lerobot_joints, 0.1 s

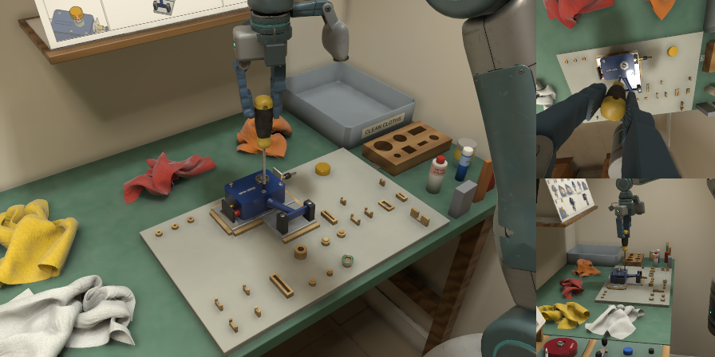R joints 9 25 84 0 73 -157, 590 -86 259, -4 0 -100, -52 -85 2, 31. Torso joints 113. Base. Camera 13 436 695, 59 -53 -60, -66 -75 0
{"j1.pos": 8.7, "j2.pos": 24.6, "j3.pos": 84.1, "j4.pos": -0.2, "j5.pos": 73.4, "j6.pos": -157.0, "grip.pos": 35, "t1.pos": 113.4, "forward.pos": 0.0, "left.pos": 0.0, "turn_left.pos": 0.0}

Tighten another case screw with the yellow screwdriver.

{"j1.pos": 8.5, "j2.pos": 25.1, "j3.pos": 83.4, "j4.pos": -0.5, "j5.pos": 73.6, "j6.pos": -166.7, "grip.pos": 26, "t1.pos": 113.5, "forward.pos": 0.0, "left.pos": 0.0, "turn_left.pos": 0.0}
